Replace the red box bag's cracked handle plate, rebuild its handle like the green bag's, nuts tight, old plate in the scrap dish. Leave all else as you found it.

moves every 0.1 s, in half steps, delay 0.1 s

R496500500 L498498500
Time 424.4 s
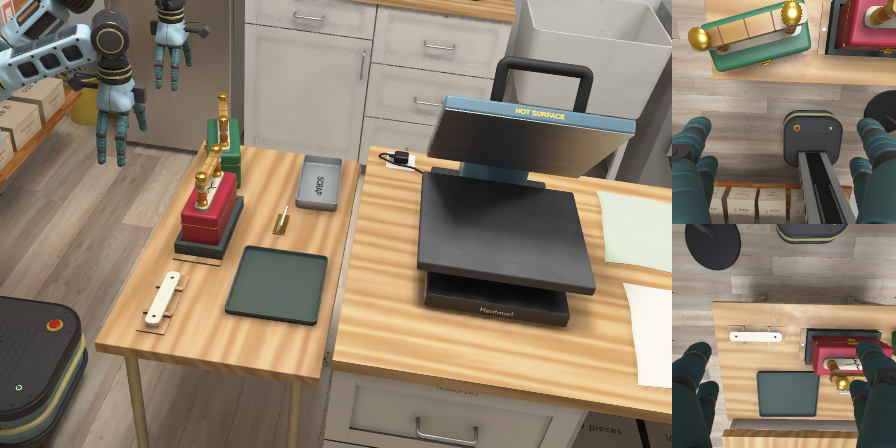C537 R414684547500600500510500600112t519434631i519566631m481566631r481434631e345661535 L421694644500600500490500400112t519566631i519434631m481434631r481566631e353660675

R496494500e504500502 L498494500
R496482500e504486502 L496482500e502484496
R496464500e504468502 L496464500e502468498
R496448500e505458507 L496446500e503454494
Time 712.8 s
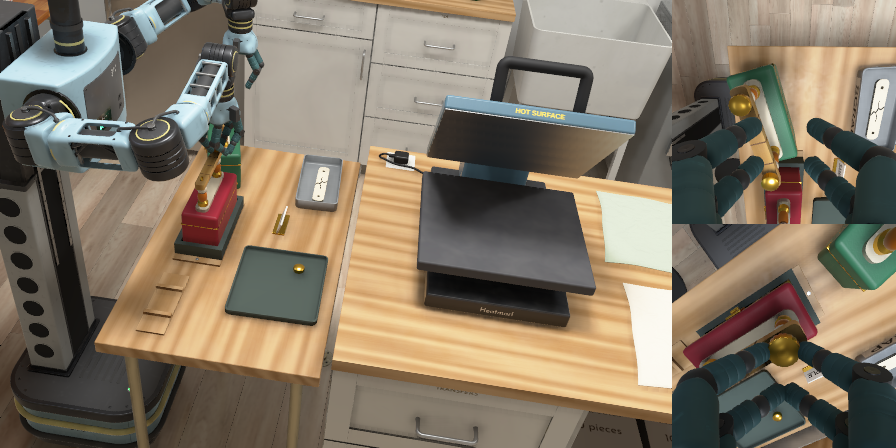C537 R454717600500600500562500579018t518483630i519517630m481506627r481495626e436673526 L459704663500600500599500487035t518526631i519475631m481475631r481525631e418673723

R477498490500632500500
R474498494502642500500
R474498498502646500500e493478493
R476498502502648500500e492474495
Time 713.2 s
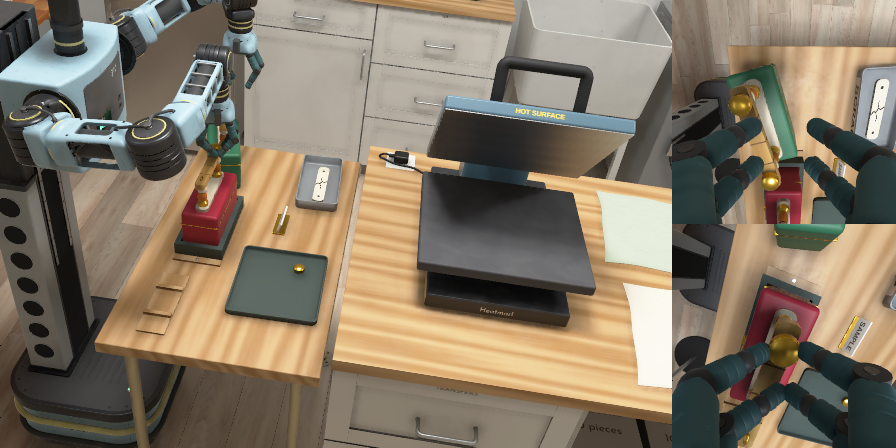C537 R451717598500600500599500513018t518483630i519517631m481506627r481495627e435672524 L459704662500600500599500487035t518526631i519475631m481475631r481525631e418673723

R475498508500648500500
R479498512500648500500
R483498514500648500500
R486498519502648500500
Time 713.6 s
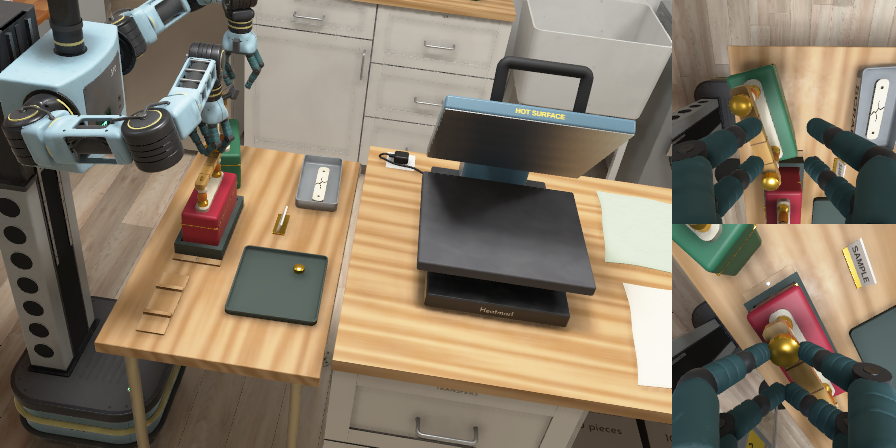C537 R448717599500600499573499432018t518483630i519517631m481506627r481495627e434667524 L458704663500600500599500487035t518526631i519475631m481475631r481525631e418673723

R490498519502646500500e496472518
R496498522502646500500
R502498520500648498500
R506498519500648498500
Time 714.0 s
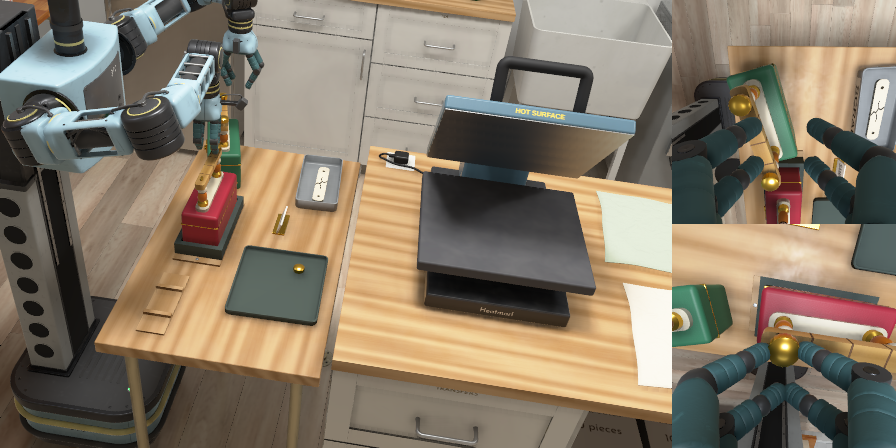C537 R446717602500600500504500400018t518483630i519517631m481506627r481495627e433662527 L459704663500600500599500487035t518526631i519475631m481475631r481525631e418673723

R510498517500648498500
R515498513502648500500
R517498510502646498500e492470519
R520498504502646498500e490468517
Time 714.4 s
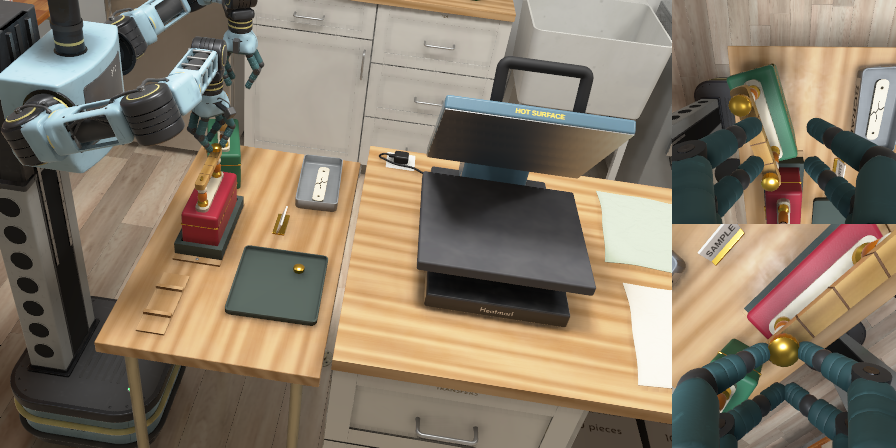C537 R448717606500600499425500434018t518483630i519517631m481506627r481495627e432658532 L459704663500600500599500487035t518526631i519475631m481475631r481525631e418673723

R520498500500646498500e489468515
R521498494500648500500
R519498490500648500500
R515498485500648498500
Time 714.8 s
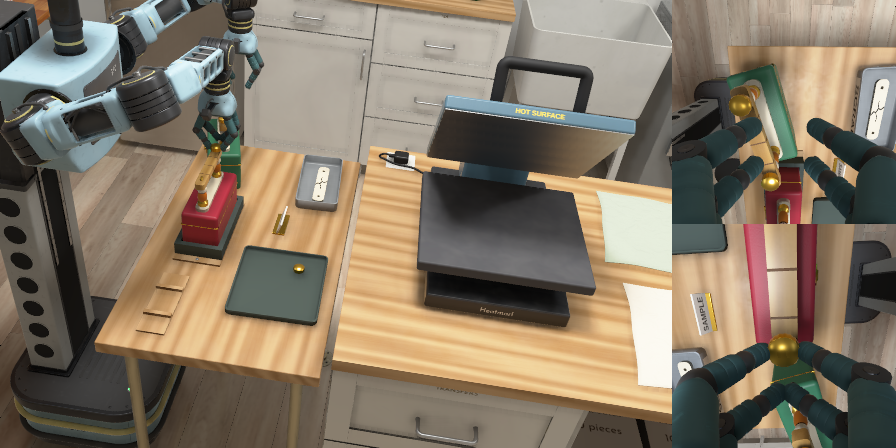C537 R452717607500600500404500526018t518483630i519517631m481506627r481495627e431653534 L459704663500600500599500487035t518526631i519475631m481475631r481525631e418673723

R514498481500646498500
R508498481500636498500
R506498480502620500500t501510496i500483493m500493496r500507496
R501498486500580500500t500504499i500494498m500497499r500502499
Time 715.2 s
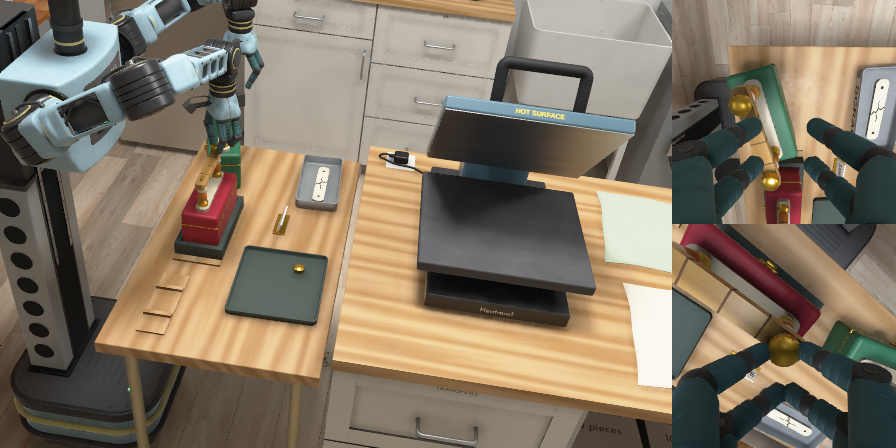C537 R455717604500600500458500591018t518483630i519517631m481506627r481495627e428648534 L459704663500600500599500487035t518526631i519475631m481475631r481525631e418673723

R499498492500542500500t500499500i500501500m500501500r500499500
Rt500497500i500503500m500503500r500497500
Rt500495500i500505500m500505500r500495500
Rt500491500i500508500m500513502r500486502
